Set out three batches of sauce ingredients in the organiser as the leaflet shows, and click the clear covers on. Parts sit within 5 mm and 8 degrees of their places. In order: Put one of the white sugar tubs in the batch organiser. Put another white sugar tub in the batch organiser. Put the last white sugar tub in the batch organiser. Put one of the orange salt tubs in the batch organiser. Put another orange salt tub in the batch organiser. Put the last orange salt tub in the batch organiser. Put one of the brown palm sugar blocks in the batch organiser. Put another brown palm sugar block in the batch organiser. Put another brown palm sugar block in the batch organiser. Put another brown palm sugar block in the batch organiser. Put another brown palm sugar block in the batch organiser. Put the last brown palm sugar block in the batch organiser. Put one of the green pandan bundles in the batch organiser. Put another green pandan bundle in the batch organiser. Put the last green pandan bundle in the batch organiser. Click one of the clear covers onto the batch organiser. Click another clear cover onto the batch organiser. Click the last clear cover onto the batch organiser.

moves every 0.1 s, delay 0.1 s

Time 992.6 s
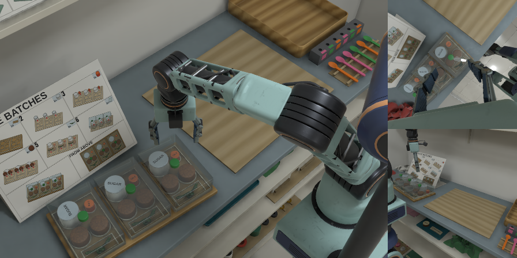C551 R489748448499599513600500507090e547648380

done
